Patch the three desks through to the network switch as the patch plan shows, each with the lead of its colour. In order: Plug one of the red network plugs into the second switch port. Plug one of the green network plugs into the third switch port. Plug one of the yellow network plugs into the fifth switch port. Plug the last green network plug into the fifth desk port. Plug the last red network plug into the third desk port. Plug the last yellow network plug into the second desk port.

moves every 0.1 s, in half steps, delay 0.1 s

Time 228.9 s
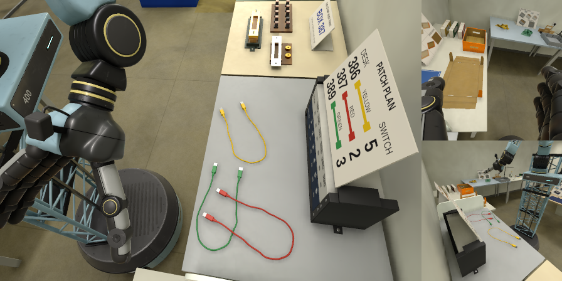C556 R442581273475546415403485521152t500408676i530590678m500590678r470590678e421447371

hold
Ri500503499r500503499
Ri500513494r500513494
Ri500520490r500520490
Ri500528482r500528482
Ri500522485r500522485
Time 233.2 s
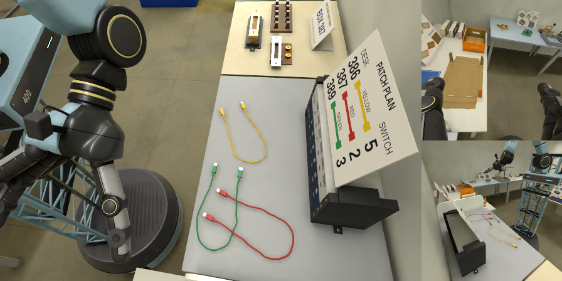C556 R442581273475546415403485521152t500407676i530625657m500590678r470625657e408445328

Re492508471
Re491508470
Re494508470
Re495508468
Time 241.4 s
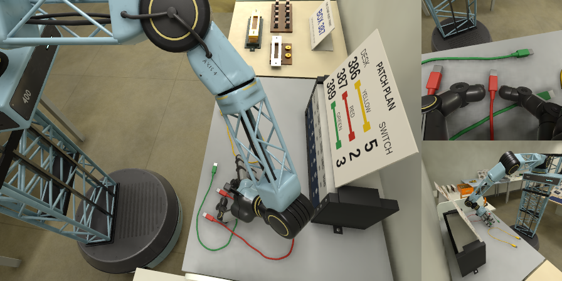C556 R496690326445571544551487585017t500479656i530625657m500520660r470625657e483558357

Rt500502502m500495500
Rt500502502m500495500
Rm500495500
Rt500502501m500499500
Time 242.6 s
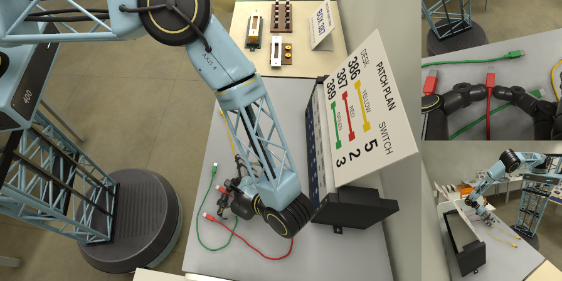C556 R497686328449571548556486581006t500482658i530612667m500511660r470613666e483555357

R527470532499546502500t500508495i500492505m500489494r500492505
R530476538501552503500t500509494i500492505m500487492r500492505
R534478543502556501500t500511493i500492505m500484490r500492505
R534482543500560500500t500512492i500494503m500482488r500492504
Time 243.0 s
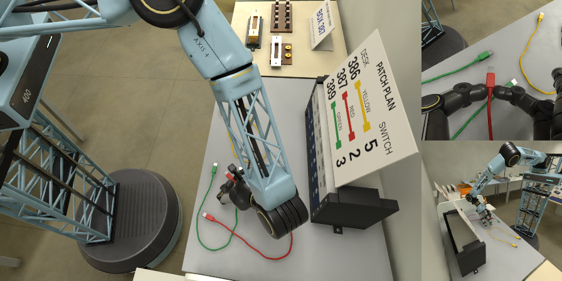C556 R503680336467571562581487557006t500482658i530603673m500512660r470603672e482545355

R535484542499560502500t500514491m500480487
R535486542501560503500t500515490m500478485
R537486543502560501500i500498501r500497501
R535486542500558500500t500517489i500497501m500476484
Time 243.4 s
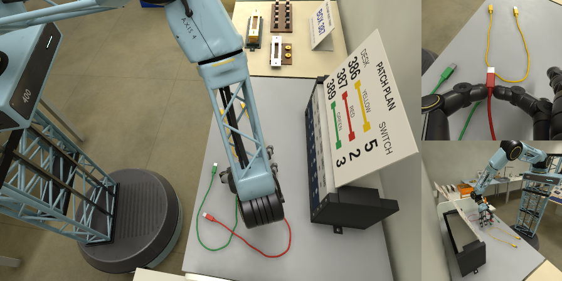C556 R512677345496571570598489516006t500482658i530598675m500512660r470597676e481535356

R535488542500558500500
R536490540500560500500
R537492538501560503500
R534492539501558503500
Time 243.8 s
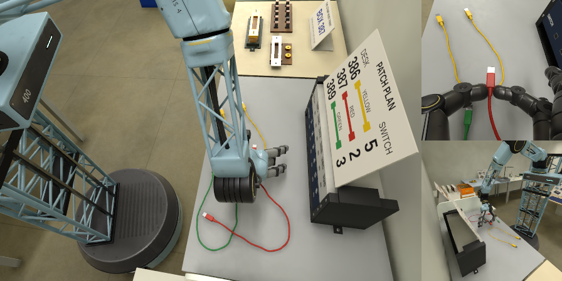C556 R521675354526571565595491472006t500483658i530595676m500512660r470595676e479525359

R534492539500558500500
R535494537500560500500
R535496535502560501500e488474552
R535498535500560500500
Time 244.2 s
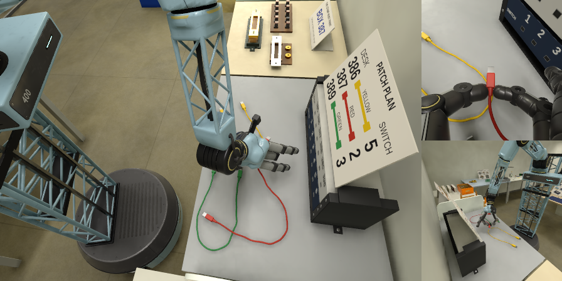C556 R529673362551572548574493433006t500483658i530595676m500512660r470595676e477516365

R534500536500558500500
R531502532500558500500e485490578
R528504530500558500500e483500589
R530506531500556500500e481506595
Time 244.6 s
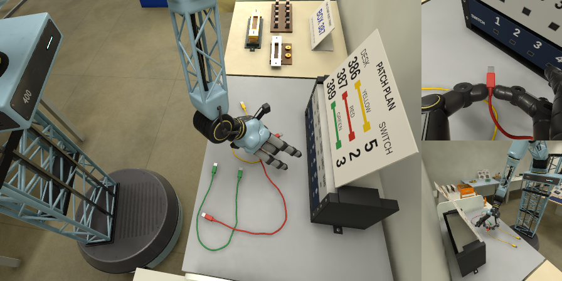C556 R537673368566572523539495408006t500483658i530595676m500512661r470595676e474513378

R532508528500554500500
R535510523498550499500
R537510519498546499500
R542508516498536499500
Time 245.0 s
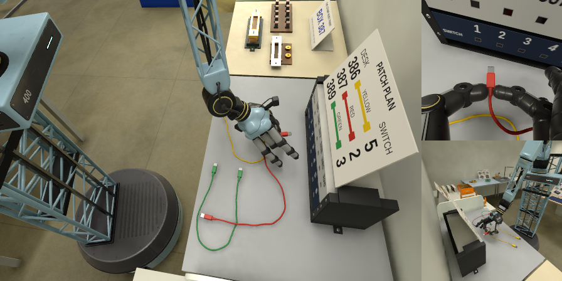C556 R544675372569572498501496400006t500483658i530595676m500512661r470595676e470515396

R546508511498526499500
R538508503498516499500e491528544
R529504500498508499500
R515500503
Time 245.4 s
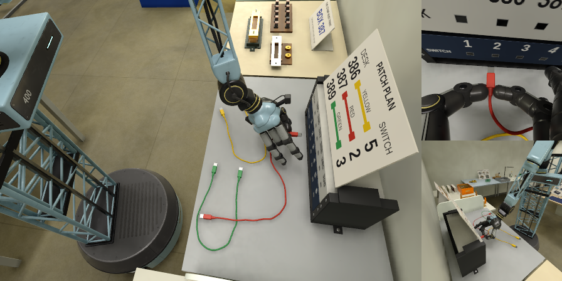C556 R552677374568572486484496401006t500483658i530595676m500512661r470595676e468520407

Rt500515490i500499501m500479488r500499501
R501500498t500512492i500496502m500484492r500496502
Rt500509494m500489495
Ri500498500m500488493r500499500
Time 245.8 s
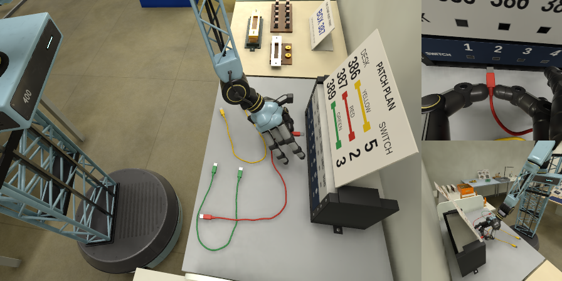C556 R553677374568572485483496402006t500483658i530593677m500513662r470593677e468521408

Ri500501499r500501499
Rm500487492
Ri500514493r500514493
Ri500515492r500515492
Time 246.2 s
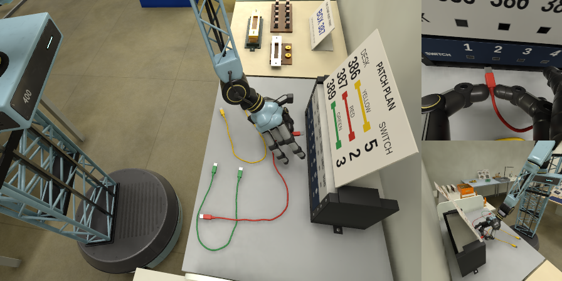C556 R553677374568572485483495402006t500484657i530593677m500513662r470593677e468521409

Ri500515492r500515492
Ri500514491r500514491
Ri500514490r500514490
Ri500513491r500513490
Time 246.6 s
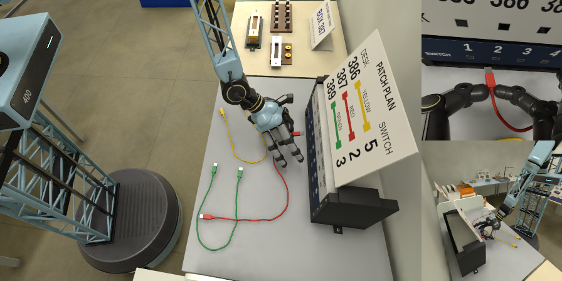C556 R553677374568571485483495402006t500484657i530611667m500513662r470612667e468521409

Ri500509493r500509493
Ri500506495
hold
hold
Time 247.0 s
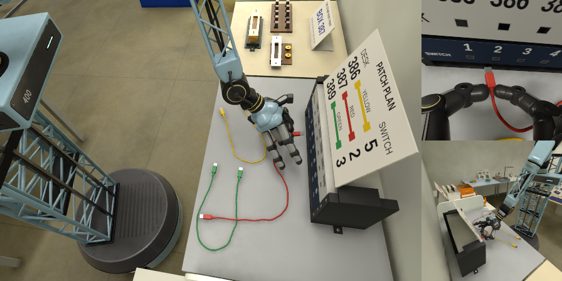C556 R553677374568572485483495402006t500484657i530623658m500513662r470622658e468521409

R501500498497502501500
R503502495494506501500
R505504496492512502500
R507504497487516501500
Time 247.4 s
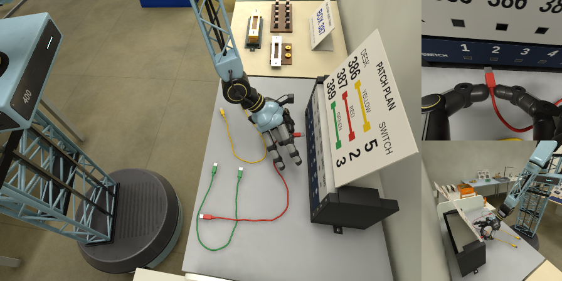C556 R554678373567572481480493402006t500484657i530624657m500513662r470623658e467522411

R508504495484518502500
R510502499484518502500
R508502498487516501500
R507500500490514501500
